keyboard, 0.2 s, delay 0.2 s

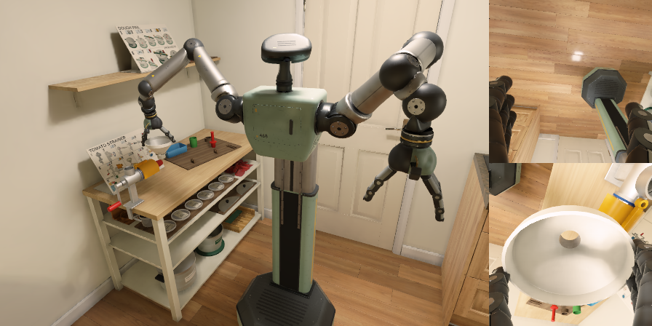R -479 547 1498, 1 97 25, -100 0 4, 126, tips 0 -81 142, 23 75 146, 0 78 145, -23 75 146. L 350 398 603, 0 100 0, -89 -1 46, 126, tips 0 76 145, 23 -74 147, 0 -74 147, -23 -74 147. Base. Camera 886, -2 42 91, 100 5 0

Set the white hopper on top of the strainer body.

B 2 5 0.7
